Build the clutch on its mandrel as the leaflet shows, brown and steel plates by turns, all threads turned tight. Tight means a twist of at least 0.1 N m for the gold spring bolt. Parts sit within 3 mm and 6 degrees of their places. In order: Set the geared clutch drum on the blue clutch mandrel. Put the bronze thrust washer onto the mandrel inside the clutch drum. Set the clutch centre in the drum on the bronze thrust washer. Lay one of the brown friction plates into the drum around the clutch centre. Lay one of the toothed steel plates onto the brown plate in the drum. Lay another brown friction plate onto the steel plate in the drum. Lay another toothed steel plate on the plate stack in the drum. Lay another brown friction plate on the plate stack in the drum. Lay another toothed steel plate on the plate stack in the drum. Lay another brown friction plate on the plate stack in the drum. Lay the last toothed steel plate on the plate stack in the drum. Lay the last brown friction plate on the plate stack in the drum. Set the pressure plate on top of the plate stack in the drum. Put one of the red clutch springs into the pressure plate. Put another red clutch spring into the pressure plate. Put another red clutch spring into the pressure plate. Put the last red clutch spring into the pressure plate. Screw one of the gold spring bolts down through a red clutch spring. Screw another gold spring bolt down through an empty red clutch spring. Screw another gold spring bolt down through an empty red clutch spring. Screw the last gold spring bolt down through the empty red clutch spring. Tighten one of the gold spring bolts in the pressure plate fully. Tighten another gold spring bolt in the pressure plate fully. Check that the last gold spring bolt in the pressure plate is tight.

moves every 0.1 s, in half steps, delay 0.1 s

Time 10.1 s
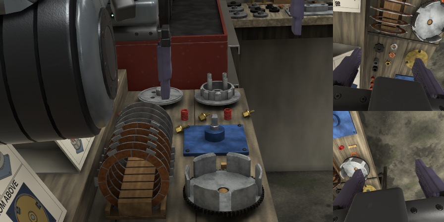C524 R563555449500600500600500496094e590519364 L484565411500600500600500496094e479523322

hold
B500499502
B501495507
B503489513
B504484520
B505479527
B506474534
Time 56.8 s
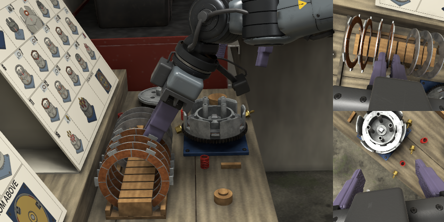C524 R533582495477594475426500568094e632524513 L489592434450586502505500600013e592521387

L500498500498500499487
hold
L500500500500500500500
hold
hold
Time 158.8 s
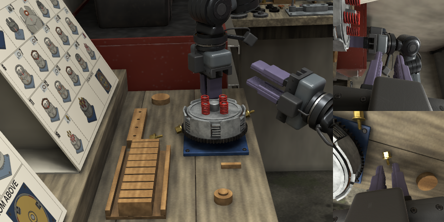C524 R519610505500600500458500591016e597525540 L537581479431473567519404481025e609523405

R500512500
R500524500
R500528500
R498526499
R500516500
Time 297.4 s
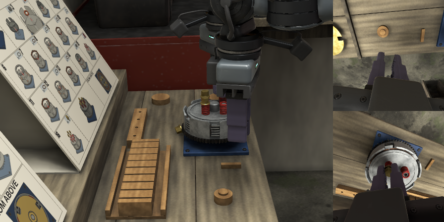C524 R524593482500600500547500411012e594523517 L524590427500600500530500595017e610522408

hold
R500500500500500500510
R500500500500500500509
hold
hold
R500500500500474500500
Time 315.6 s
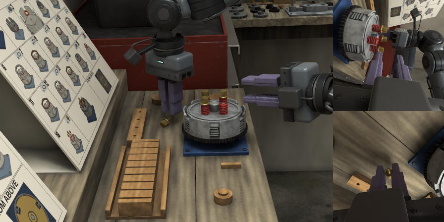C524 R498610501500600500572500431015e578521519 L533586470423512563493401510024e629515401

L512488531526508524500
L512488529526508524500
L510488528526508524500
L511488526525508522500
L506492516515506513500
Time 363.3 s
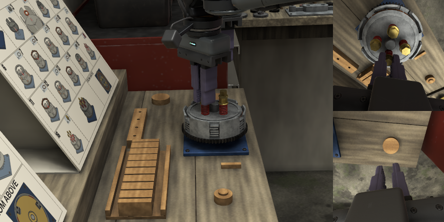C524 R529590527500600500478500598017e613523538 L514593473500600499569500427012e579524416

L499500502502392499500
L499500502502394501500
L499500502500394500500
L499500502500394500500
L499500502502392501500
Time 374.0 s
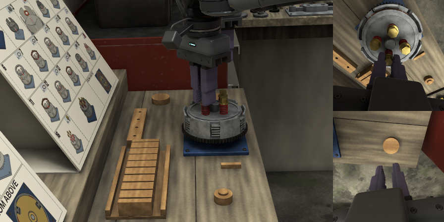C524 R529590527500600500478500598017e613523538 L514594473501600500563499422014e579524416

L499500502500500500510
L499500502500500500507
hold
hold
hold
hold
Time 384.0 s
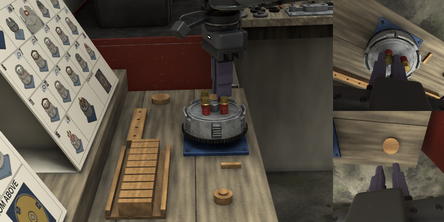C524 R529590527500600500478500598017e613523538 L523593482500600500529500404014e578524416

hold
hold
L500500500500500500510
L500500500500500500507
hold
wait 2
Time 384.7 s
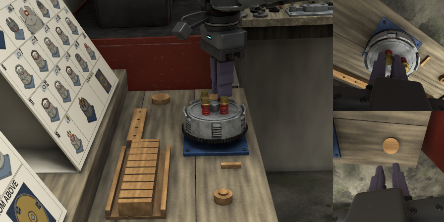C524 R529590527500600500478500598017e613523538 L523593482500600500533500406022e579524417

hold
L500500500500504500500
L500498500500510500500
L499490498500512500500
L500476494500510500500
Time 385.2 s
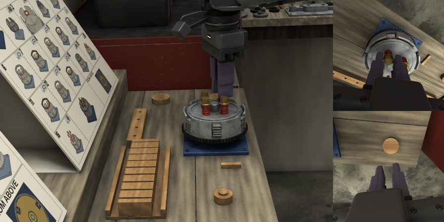C524 R529590527500600500478500598017e613523538 L523593482500600500530500405020e578524417

L501476484500514500500
L501488475500524500500
L501496467500530500500
L501500467500532500500
L502500473500524500500
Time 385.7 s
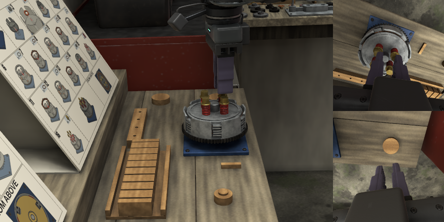C524 R529590527500600500478500598017e613523538 L523589475500600500508500400020e582524416

L500500487
L499500498498502499500
hold
hold
L500518500
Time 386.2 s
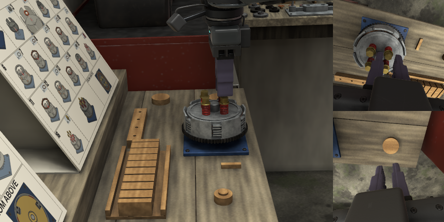C524 R529590527500600500478500598017e613523538 L523589473500600500500500400020e583524415

L500532500502502501480
L499522498
L500506500500500500500
L499500502
hold
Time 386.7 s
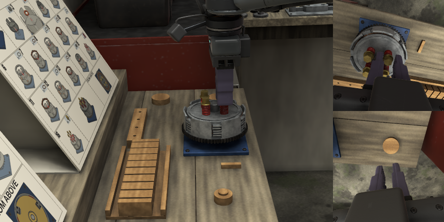C524 R529590527500600500478500598017e613523538 L523594473500600500500500400016e579524412

hold
L500500500500502500500
L500500500500516500500
L500500500500530500500
L500500500500534500500
L503500503500536500500e492500500
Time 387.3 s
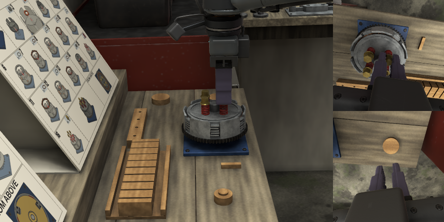C524 R529590527500600500478500598017e613523538 L523594473500600500488500401012e578524412

L501500502500538500500
L501500502500536500500
L501500502500524500500
hold
hold
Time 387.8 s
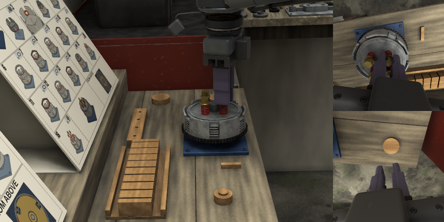C524 R529590527500600500478500598017e613523538 L523594473500600499461499408013e575523411

L501500504502492499508
L501500504502482499500
L501500502500478500500
L501500502500478500500
L501500502500478500500
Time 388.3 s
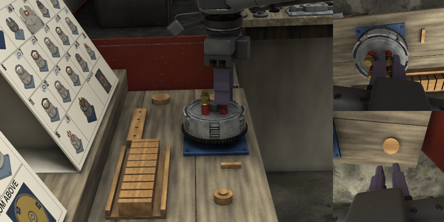C524 R529590527500600500478500598017e613523538 L523593473500600500470500405013e576524412

L501500502500476500500
L501500502502468501500
L499500502502460501500
L500500500500454500500
L500500500500456500500
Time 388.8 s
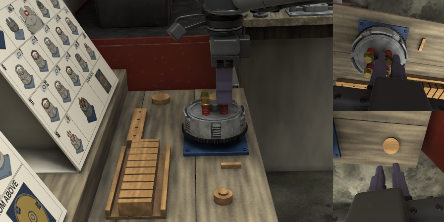C524 R529590527500600500478500598017e613523538 L523594473500600500497500400013e579524412

L500500500500474500500
hold
L500500500500498500500
hold
L500500500500500500510
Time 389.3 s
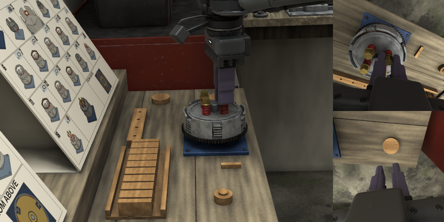C524 R529590527500600500478500598017e613523538 L523594473500600500518500402013e581524412

L500500500500500500508
hold
hold
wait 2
L501496498
L500480494500496500500
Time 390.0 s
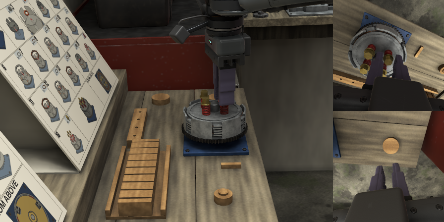C524 R529590527500600500478500598017e613523538 L523593473500600500518500402021e581524412

L500464485500492500503
L500468465500482500500
L501482448500474500506
L502492436498470499500
L501496434498468499508
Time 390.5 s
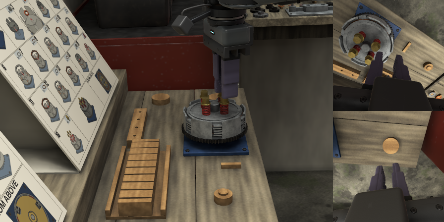C524 R529590527500600500478500598017e613523538 L523587464500600500533500406027e590525414

L501498434500468500500
L501496434500468500503
L503496434500468500500
L501496434500466500504
L501498432498466499500
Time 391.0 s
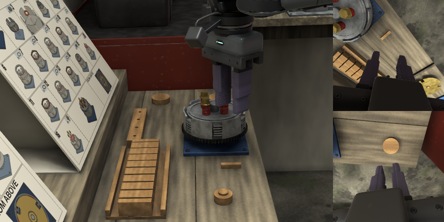C524 R529590527500600500478500598017e613523538 L524586445500600501561500421037e601524411

L501496434498468499503
L501496434500468500500
L502496438499468502500
L503498461498482501500
L500500487500494500500
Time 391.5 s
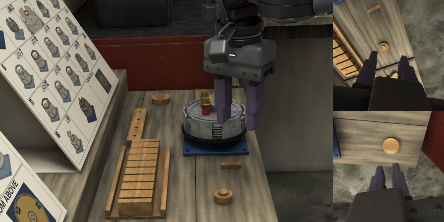C524 R529590527500600500478500598017e613523538 L524585428500600500582500443040e608523413

hold
hold
hold
hold
hold
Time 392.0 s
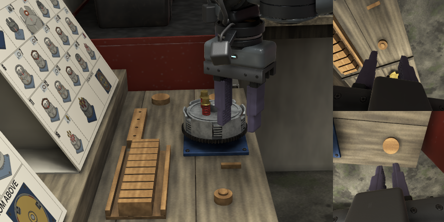C524 R529590527500600500478500598017e613523538 L524585427500600500583500444040e609523413

hold
hold
hold
hold
hold
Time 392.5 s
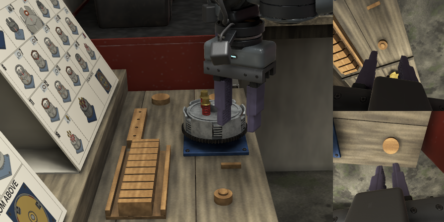C524 R529590527500600500478500598017e613523538 L524585427500600500583500443040e609523413

done
